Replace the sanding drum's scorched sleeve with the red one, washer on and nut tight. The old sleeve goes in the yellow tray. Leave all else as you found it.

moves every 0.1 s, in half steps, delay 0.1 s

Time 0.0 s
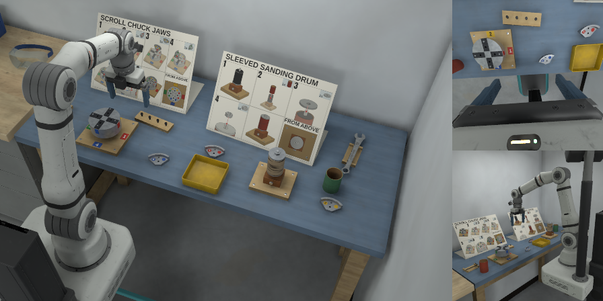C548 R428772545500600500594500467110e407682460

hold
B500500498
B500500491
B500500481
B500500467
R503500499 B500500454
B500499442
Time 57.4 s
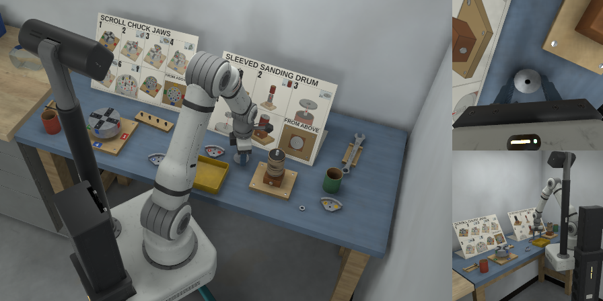C548 R520833537500600500512500401052e494698490

R500508500
R500506500
R500506500
R500498500
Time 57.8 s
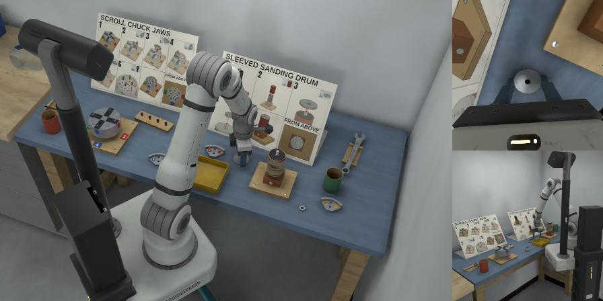C548 R520834537500600500512500401052e494698491

hold
hold
hold
hold
R500500500
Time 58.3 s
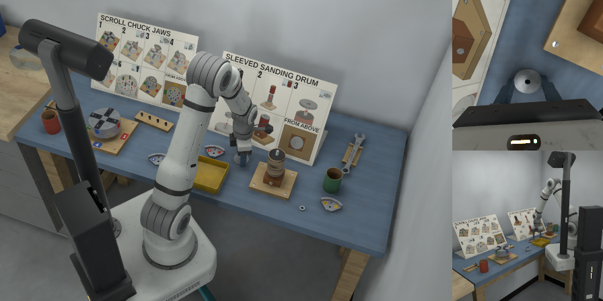C548 R520834537500600500512500401052e494698491

R500500500500500500517
hold
hold
hold
hold
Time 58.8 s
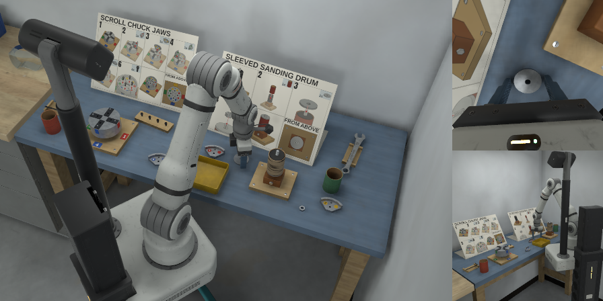C548 R520834537500600500512500401069e495698491

hold
R500492500500498500500
R499466498500492500500
R501434497500482500500
R504406495502464499500
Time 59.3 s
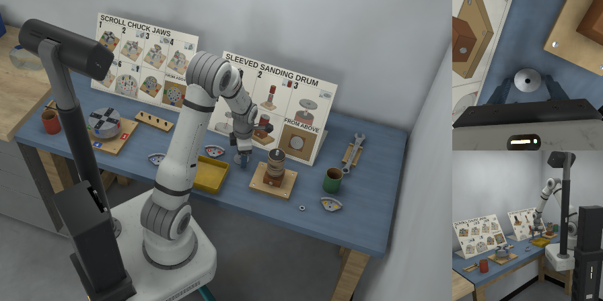C548 R520832537500600500514500401069e494697490

R511392490500448500500
R519388481500436500500
R531390473500428500500
R540394463499422498500
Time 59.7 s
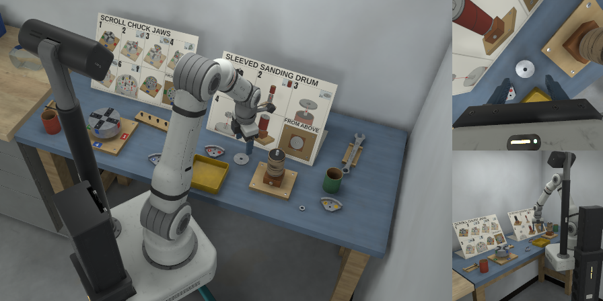C548 R522811535500600500546500411069e487689476

R548402454497420499500
R556412448497422499500
R566432440500424500500
R576466430500428500500
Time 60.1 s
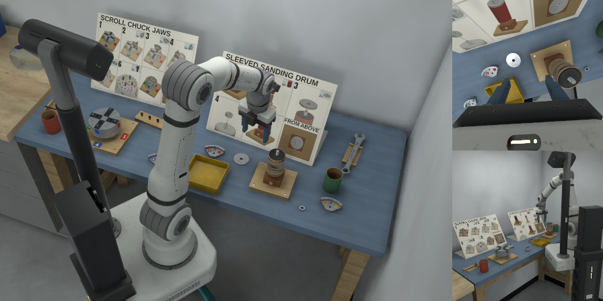C548 R531791527500600500585500447069e483684463

R575506429498438501500
R560548446497454499500
R535574468499470498500
R513580486499484498500
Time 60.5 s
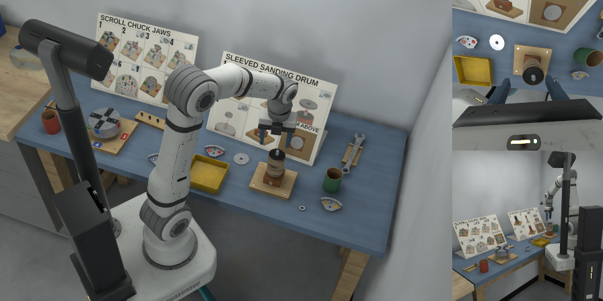C548 R546790514499600501599501488069e487684460

R504574495
R500560500
R498544501
R498522501
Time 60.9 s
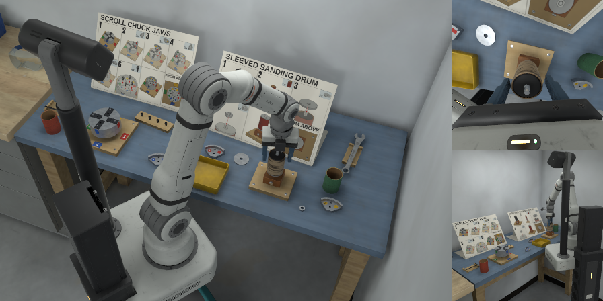C548 R548805512500600500600500495069e493687465

R500508500
hold
hold
R500498500500500500497
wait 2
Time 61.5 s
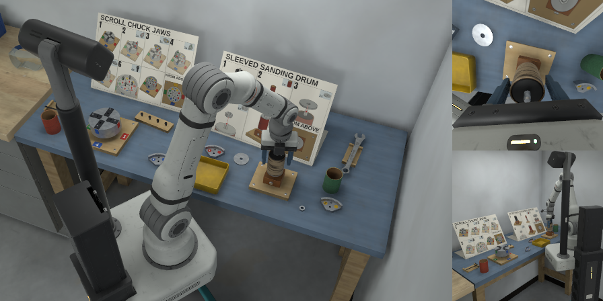C548 R547808512500600500600500495069e495687466

R500500500500500500497
R500500500500500500497
hold
R500500500500500500497
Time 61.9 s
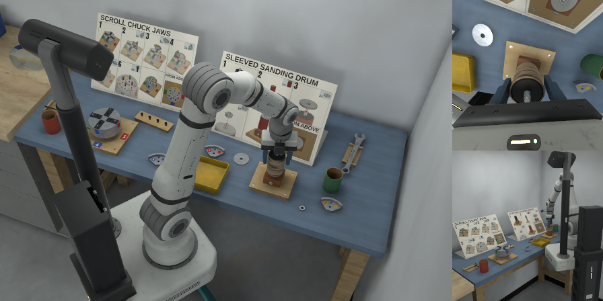C548 R547808512500600500600500495063e495687466

hold
R500500500500500500497
hold
R500500500500500500497
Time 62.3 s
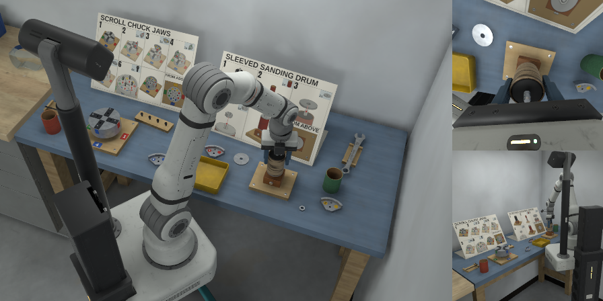C548 R548808512500600500600500495057e495687466

hold
R500500500500500500497
hold
R500500500500500500497
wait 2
R500486500
R500470500
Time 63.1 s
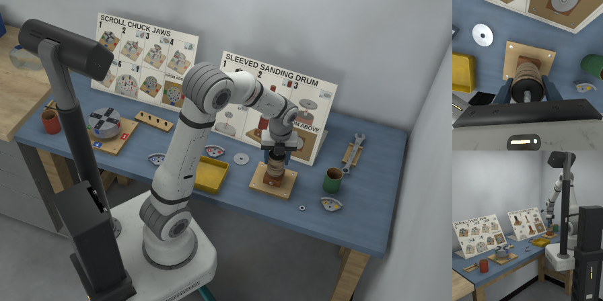C548 R547808512500600500600500495054e495687466

R500458500
R500456500
R500454500
R500454500
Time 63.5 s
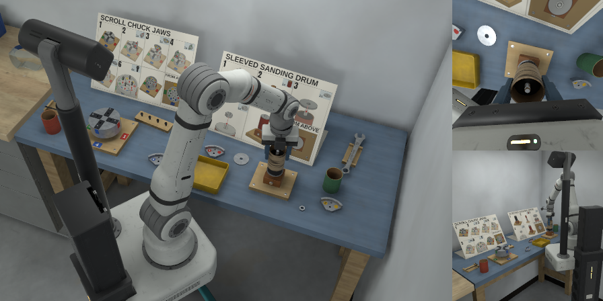C548 R547801512500600500600500495054e491686463

R500454500
R500454500
R500446500
R496440500
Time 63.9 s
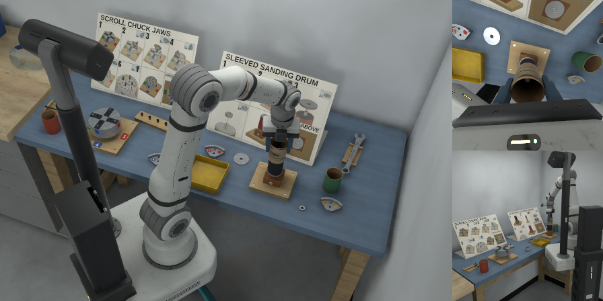C548 R547791512500600500600500495054e488684460

R473442501500504500500
R444448505500508500500
R416462508500510500500
R402478511500510500500
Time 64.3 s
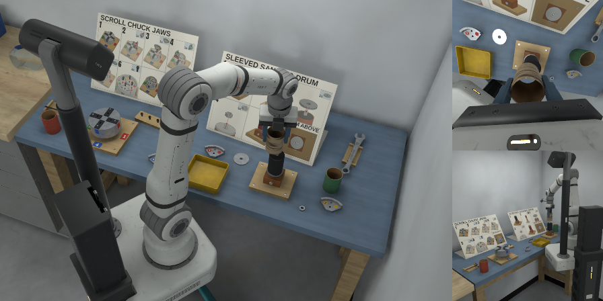C548 R542780512500600500600500492054e481682455

R396498512500512500500
R396514512501514502500
R399534510501516502500
R405550509501516502500
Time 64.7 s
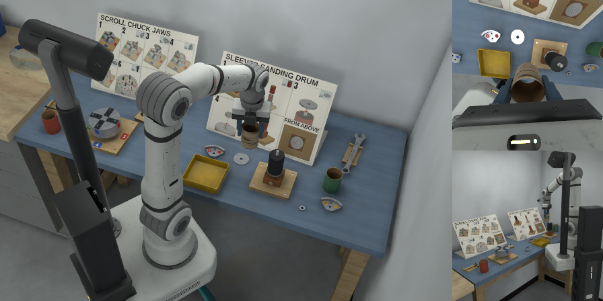C548 R522778515501600500599499484054e471680447

R414564509499516503500
R421570508501514502500
R427572507500512500500
R431568507500512500500
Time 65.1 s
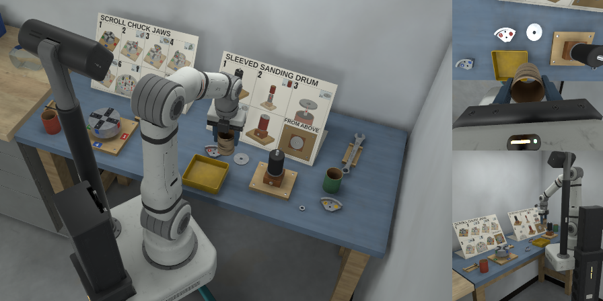C548 R504790516500600500596500473054e469680447

R440564507501510502500
R454558506501508502500
R470550502
R483542502501502502500
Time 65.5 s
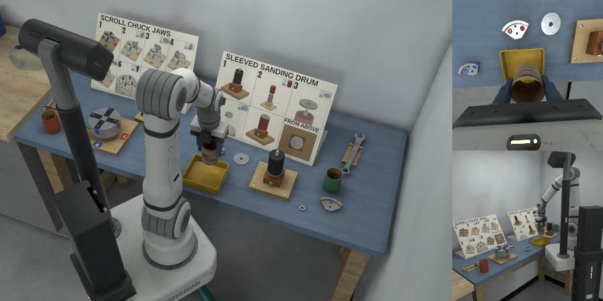C548 R492803518501600500594500467054e470681453

R493528499501502502500
hold
hold
hold
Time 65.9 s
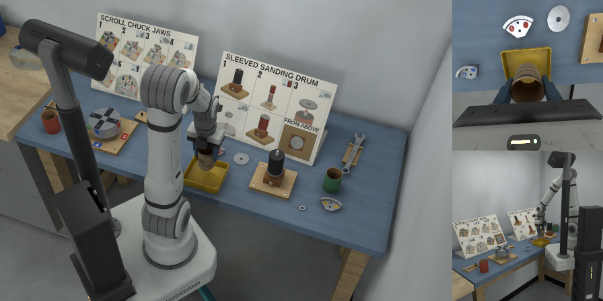C548 R490809518500600500594500465054e471681458

R500522500
R498544501
R498554501
R501548502
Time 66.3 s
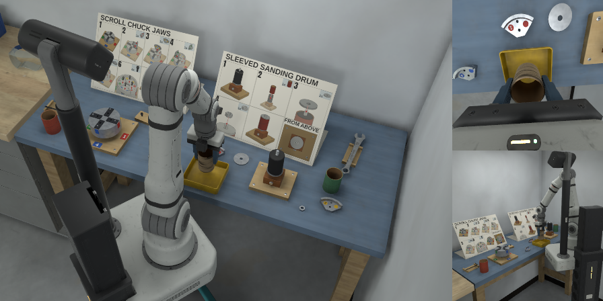C548 R490813518500600500594500465054e472682462

R502540499
R500532500
R500518500
R499506498
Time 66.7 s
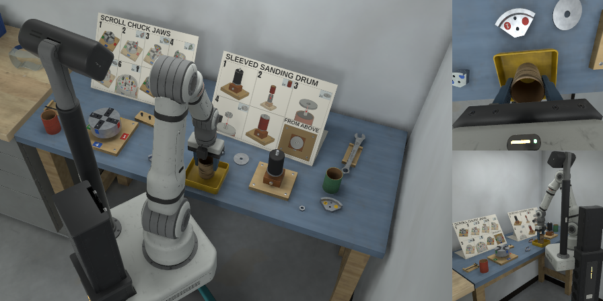C548 R490822518500600500594500465054e475685470

hold
hold
hold
R500500500
R500504500
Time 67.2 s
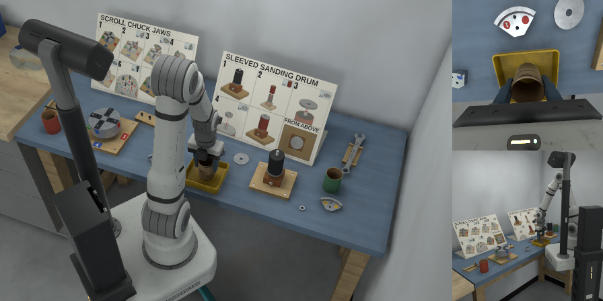C548 R490823518500600500594500465054e475685471

R500506500
R500508500
R500508500
R500508500
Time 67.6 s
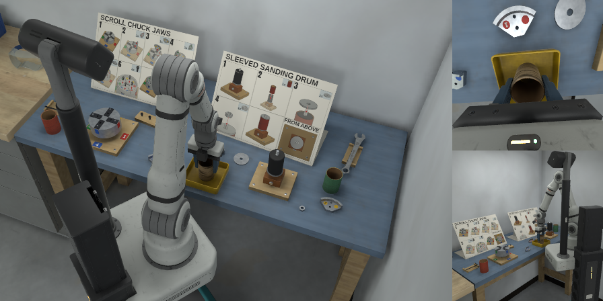C548 R490824518500600500594500465054e475685472

R500500500
hold
hold
hold
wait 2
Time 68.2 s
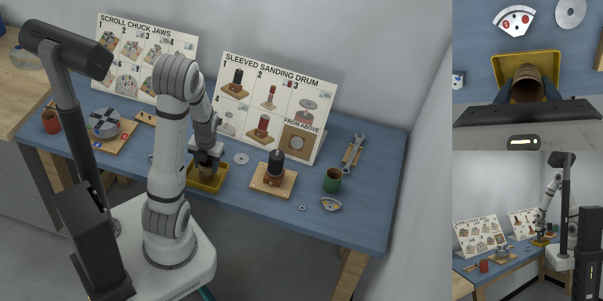C548 R490824518500600500594500465054e476685472

R500500500500500500519
hold
hold
hold
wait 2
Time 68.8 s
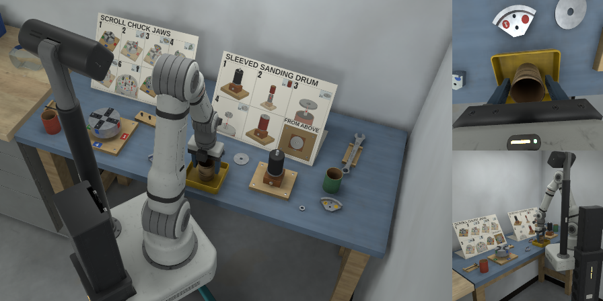C548 R490824518500600500594500465073e476685472

R500498500
R500480500
R500452500
R487430505
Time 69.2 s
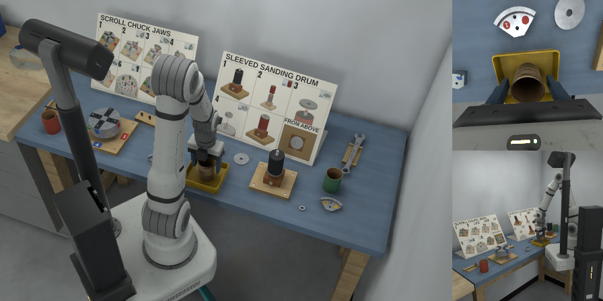C548 R490822518500600500594500465073e475685471

R467420511
R440434523
R416452533
R398468538
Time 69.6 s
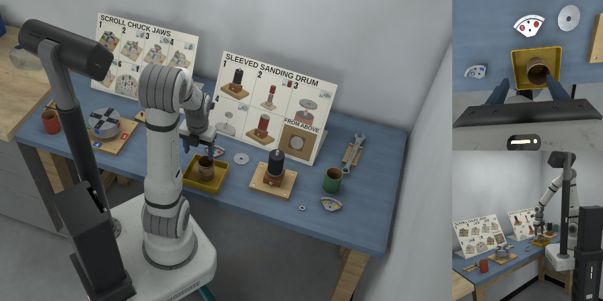C548 R481808521500600500594500465073e470681458

R393472541
R392472539
R392472539
R393472541
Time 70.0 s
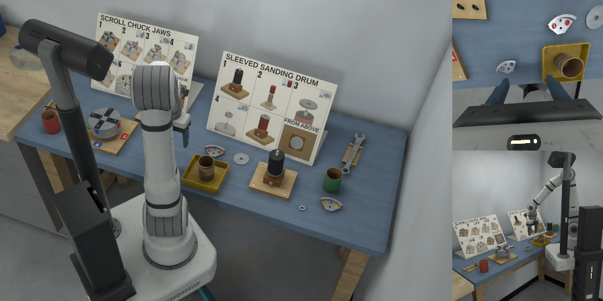C548 R460802529501600500594499465073e465681458

R391474542
R391478542
R390482540
R390486540
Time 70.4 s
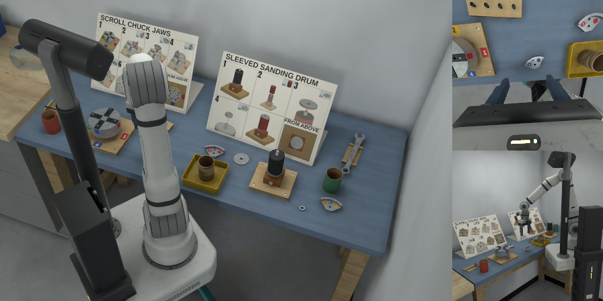C548 R438796537501600500594499465073e460682463

R389490543
R389494543
R389498543
R388502541
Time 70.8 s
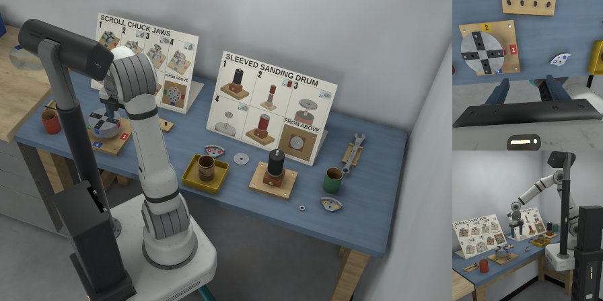C548 R416794545501600500594499465073e451686472

R389506543
R389510543
R391512542
R390516540
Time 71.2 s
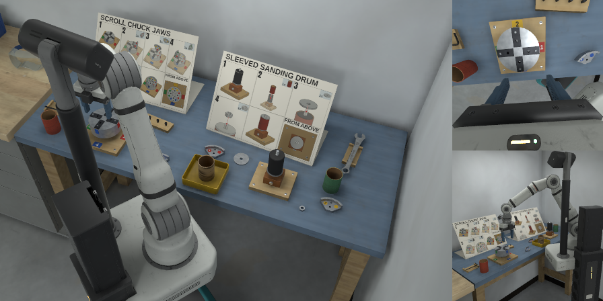C548 R394795553501600500594499465073e440692482

R392520539
R393522541
R393522541
R394522540
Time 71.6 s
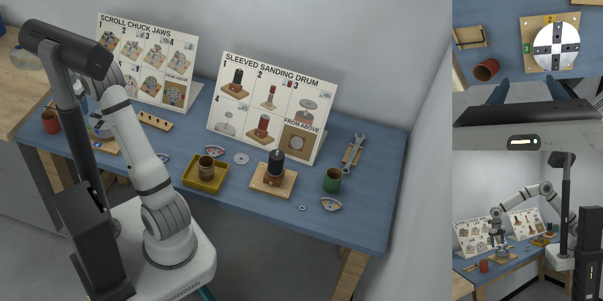C548 R372799561501600500594499465073e427703492

R398522538
R408520535
R419520531
R440526523
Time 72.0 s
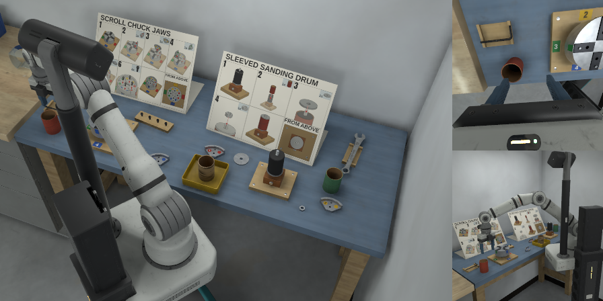C548 R352803568501600500594499465073e413718500

R463534515
R483530507
hold
hold
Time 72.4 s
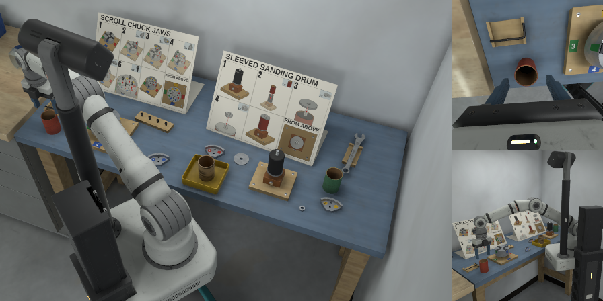C548 R345809571500600500594500465073e407729504

hold
hold
R496526500
R493552499
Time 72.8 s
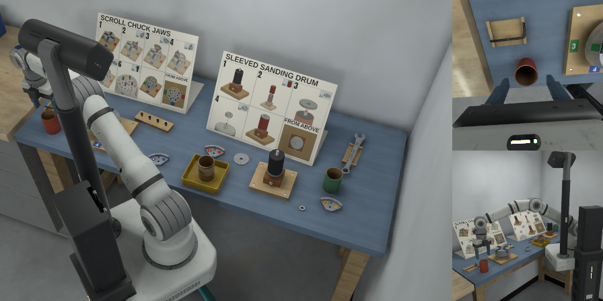C548 R345809571500600500594500465073e407729504

R495568498
R498560501
R502546499
R500536500
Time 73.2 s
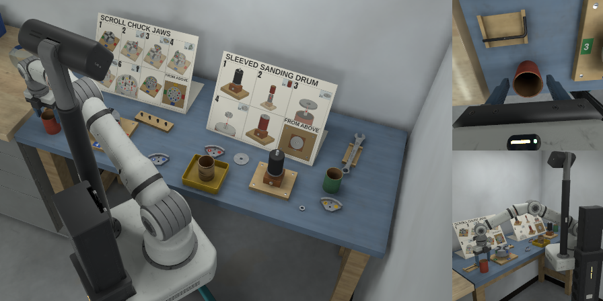C548 R344821570500600500594500465073e405733506

R500520500
hold
hold
hold
hold
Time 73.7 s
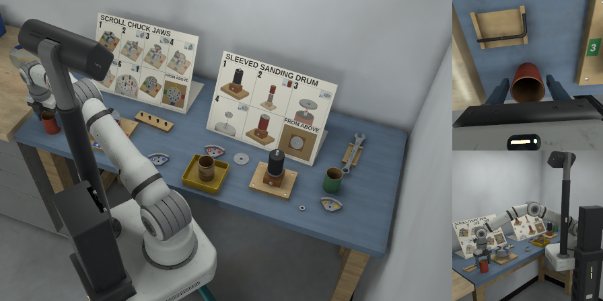C548 R344825570500600500594500465073e404735506

R500498500500500500497
R500498500500500500496
hold
R500500500500500500497
hold
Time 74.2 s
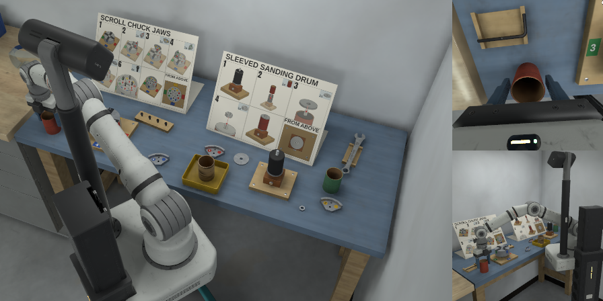C548 R344825570500600500594500465066e404735506

R500500500500500500497
hold
R500500500500500500497
hold
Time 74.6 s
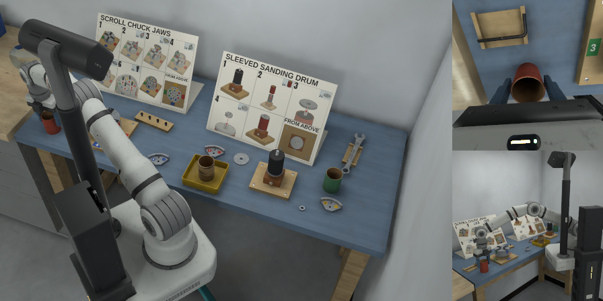C548 R344825570500600500594500465060e404735506

R500500500500500500497
hold
R500500500500500500497
hold
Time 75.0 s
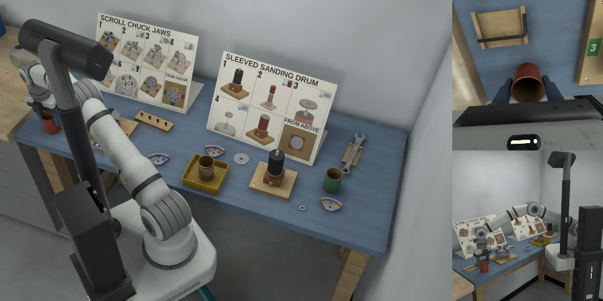C548 R344825570500600500594500465055e404735506

R502500499500500500497
hold
hold
hold
hold
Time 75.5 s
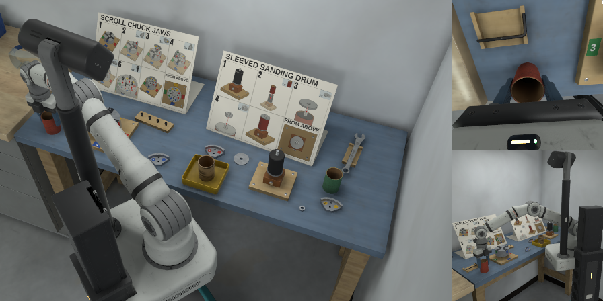C548 R344825570500600500594500465054e404735506

R500472500
R500442500
R503408501
R510400497500498500500
R536402490500496500500
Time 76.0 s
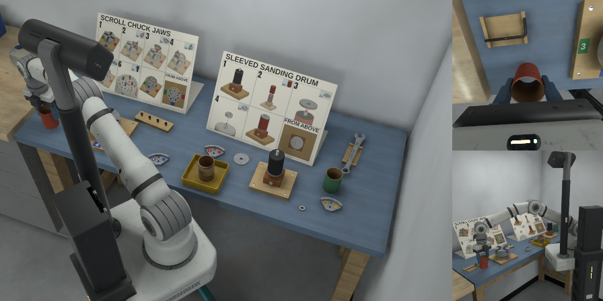C548 R344815570500600500594500465054e406731505

R564420480
R592446472500496500500
R606470469
R612484468499496498500
